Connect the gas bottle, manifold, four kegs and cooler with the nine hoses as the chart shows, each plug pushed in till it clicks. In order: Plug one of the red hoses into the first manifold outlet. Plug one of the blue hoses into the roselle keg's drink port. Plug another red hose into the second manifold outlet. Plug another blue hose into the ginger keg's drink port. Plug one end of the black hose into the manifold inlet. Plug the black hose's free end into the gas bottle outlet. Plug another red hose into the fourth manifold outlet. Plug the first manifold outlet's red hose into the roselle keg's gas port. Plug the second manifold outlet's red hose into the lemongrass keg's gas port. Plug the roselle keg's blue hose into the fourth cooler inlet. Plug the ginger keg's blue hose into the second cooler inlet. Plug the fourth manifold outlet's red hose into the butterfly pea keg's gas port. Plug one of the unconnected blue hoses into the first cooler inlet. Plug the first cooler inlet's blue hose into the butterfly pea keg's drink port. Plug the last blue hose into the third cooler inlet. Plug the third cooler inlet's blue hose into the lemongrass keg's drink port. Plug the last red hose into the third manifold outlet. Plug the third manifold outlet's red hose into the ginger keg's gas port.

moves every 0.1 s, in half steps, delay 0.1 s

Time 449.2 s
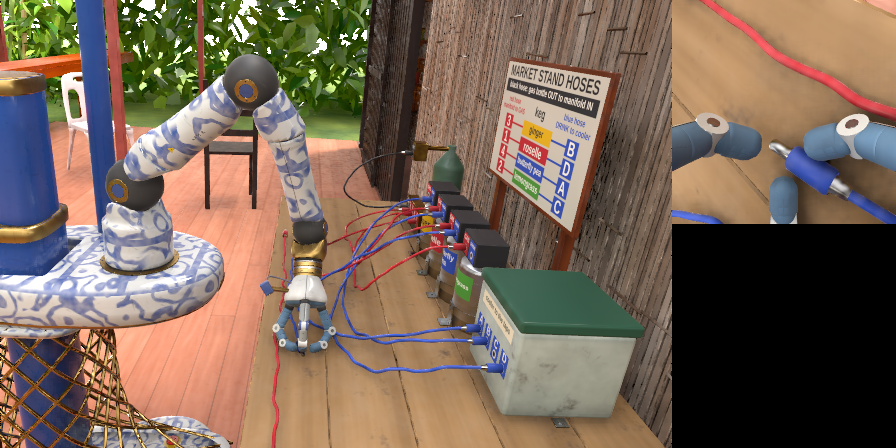C521 R486650461499579439501561579030t500477633i519510632m480511632e457526485

R493502528500476500500i501502500
R489502534500472500500
R489502532500472500500i501503501m501501501
R493502520500482500500
Ri501504501
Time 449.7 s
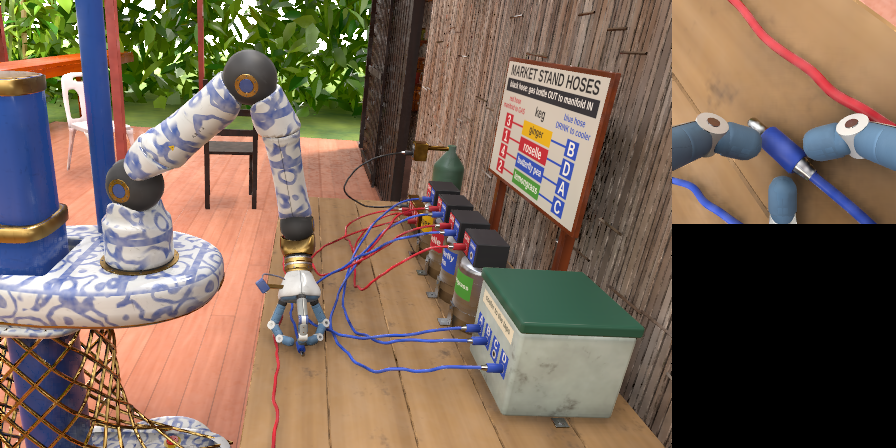C521 R485650468512579440485561577029t500477633i520510632m480511632e456524489

R498502502
Rt500503500i498501501m503500500
Rt500505500i496499501m505498500
R500504500t500505500
Rt500504500i495498500m505498500
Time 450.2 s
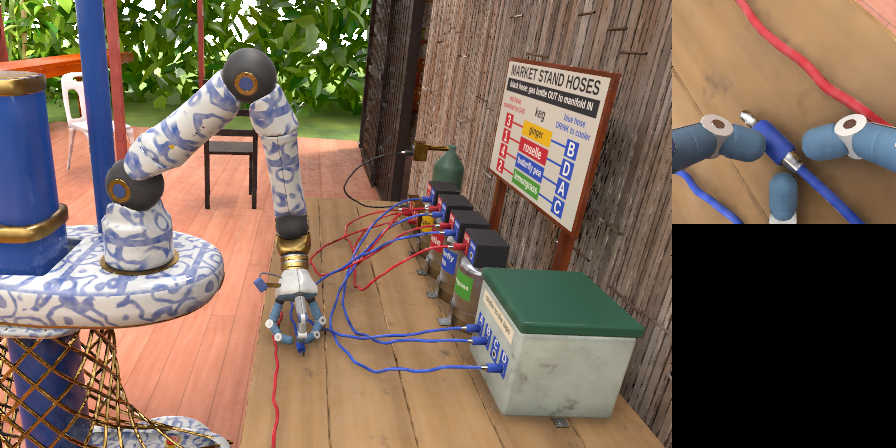C521 R485650468512579440484561577024t500480633i518509633m483509633e456524489

Rt500504500i495499500m505498500
Rt500504500i495499500m505498500
Rt500499500i495499500m505498500
Ri495498500m505497500
Ri496498500m500500499
